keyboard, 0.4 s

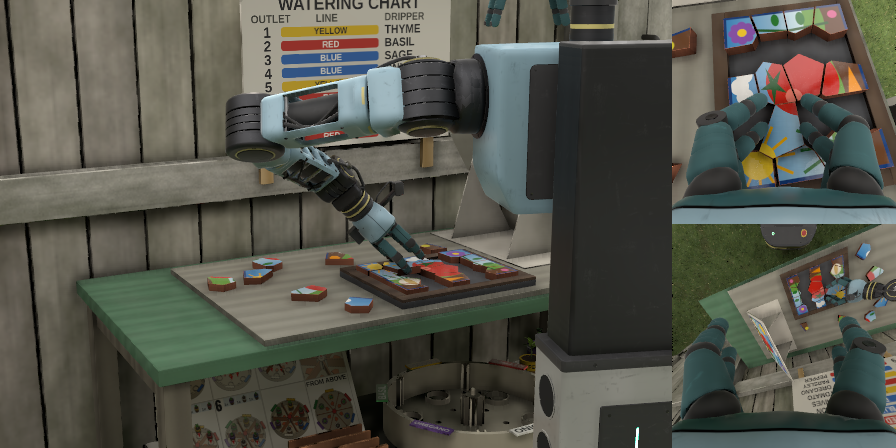R 346 41 1771, 0 100 0, -99 0 -14, 112, tips 19 -66 131, 19 66 131, -19 66 131, -19 -66 131. L 130 484 1765, 64 73 22, 31 1 -95, 33, tips 19 25 131, 19 -25 131, -19 -26 131, -19 26 131. Base. Camera 545, 0 23 97, 100 1 0

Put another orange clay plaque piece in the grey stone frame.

L> f5 middle 0 1 0 ring 0 -1 -1
